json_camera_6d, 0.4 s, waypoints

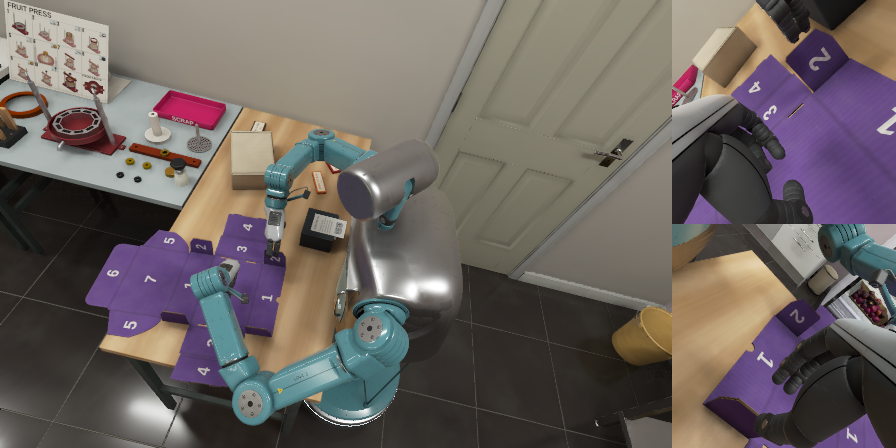R -186 70 1146, -16 62 77, -8 77 -63, 32, tips 15 23 124, 21 70 125, 4 70 125. L -307 182 1097, -17 61 77, -9 77 -63, 15, tips 17 -26 108, 17 -69 111, 7 -44 76. Base. Camera 1070, 16 -61 -77
{"right": {"position": [-0.186, 0.070, 1.146], "rotation": [0.983, 0.166, 0.074, -0.082, 0.770, -0.633], "gripper": 0.032, "thumb": [0.015, 0.023, 0.124], "index": [0.021, 0.070, 0.125], "middle": [0.004, 0.070, 0.125]}, "left": {"position": [-0.307, 0.182, 1.097], "rotation": [0.982, 0.176, 0.071, -0.093, 0.772, -0.629], "gripper": 0.015, "thumb": [0.017, -0.026, 0.108], "index": [0.017, -0.069, 0.111], "middle": [0.007, -0.044, 0.076]}, "base": [0.000, 0.000, 0.000]}

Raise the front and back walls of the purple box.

{"right": {"position": [-0.186, 0.070, 1.146], "rotation": [0.983, 0.166, 0.074, -0.082, 0.770, -0.633], "gripper": 0.032, "thumb": [0.015, 0.022, 0.125], "index": [0.022, 0.070, 0.126], "middle": [0.004, 0.070, 0.125]}, "left": {"position": [-0.307, 0.181, 1.097], "rotation": [0.982, 0.177, 0.071, -0.094, 0.772, -0.629], "gripper": 0.096, "thumb": [0.016, 0.012, 0.123], "index": [0.021, -0.104, 0.124], "middle": [0.004, -0.101, 0.125]}, "base": [0.000, 0.000, 0.000]}
